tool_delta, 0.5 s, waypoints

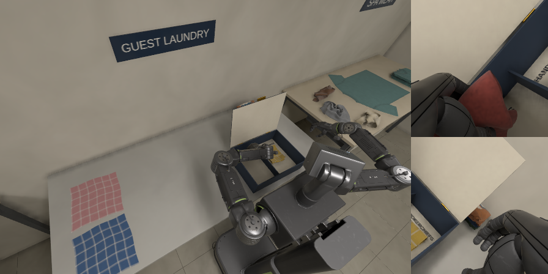R 726 853 766, -13 98 16, -60 -20 77, 34, tips 13 16 104, 18 63 106, 3 62 105, -10 63 102, -23 65 91. L 360 992 700, -2 100 9, 27 10 -96, 21, tips 12 -21 105, 18 -55 105, 3 -55 105, -11 -49 103, -23 -51 92. Base. Camera 1116, 4 77 64, 100 -5 0

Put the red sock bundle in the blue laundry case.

R500500500500500500501t500500500i500500500m500499500l500500500 L501514551498499495485t501496499i500502500m500500500r500501500l500500500 B500500500
